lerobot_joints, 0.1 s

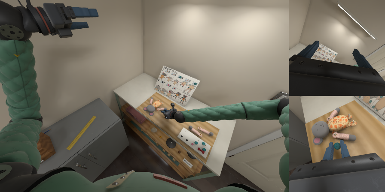R joints 74 49 -121 116 -11 -35 -86, 676 -135 869, 63 46 -62, 59 -81 0, 21. L joints 41 47 4 143 -110 69 46, 580 247 1557, 76 -64 -7, -57 -73 37, 110. Torso joints 859. Base. Camera 143 7 1619, 69 5 -72, 7 -100 0
{"right_j1.pos": 73.8, "right_j2.pos": 49.2, "right_j3.pos": -121.1, "right_j4.pos": 115.6, "right_j5.pos": -11.1, "right_j6.pos": -35.4, "right_j7.pos": -86.1, "right_grip.pos": 19, "left_j1.pos": 40.8, "left_j2.pos": 47.2, "left_j3.pos": 3.8, "left_j4.pos": 143.1, "left_j5.pos": -110.5, "left_j6.pos": 68.6, "left_j7.pos": 45.6, "left_grip.pos": 100, "t1.pos": 858.7, "forward.pos": 0.0, "left.pos": 0.0, "turn_left.pos": 0.0}

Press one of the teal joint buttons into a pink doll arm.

{"right_j1.pos": 74.5, "right_j2.pos": 46.8, "right_j3.pos": -120.9, "right_j4.pos": 112.7, "right_j5.pos": -10.7, "right_j6.pos": -32.3, "right_j7.pos": -87.0, "right_grip.pos": 0, "left_j1.pos": 40.8, "left_j2.pos": 47.2, "left_j3.pos": 3.9, "left_j4.pos": 143.1, "left_j5.pos": -110.4, "left_j6.pos": 68.6, "left_j7.pos": 45.6, "left_grip.pos": 100, "t1.pos": 858.7, "forward.pos": 0.0, "left.pos": 0.0, "turn_left.pos": 0.0}
